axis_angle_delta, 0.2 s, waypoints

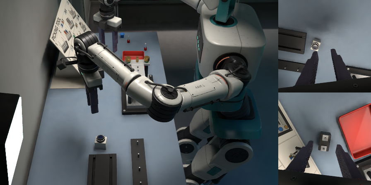R 543 -235 89, 0 0 -100, -89 45 0, 60. L 519 280 180, 0 0 -100, 46 -89 0, 34. Base. Camera 301 1118 981, 5 -76 -65, -100 -8 2

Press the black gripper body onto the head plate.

right position: 0.0 0.1 -1.1; rotation: -0.35 0.44 -0.83 0.1
left position: 0.0 0.0 0.0
base: 0.1 0.0 0.0
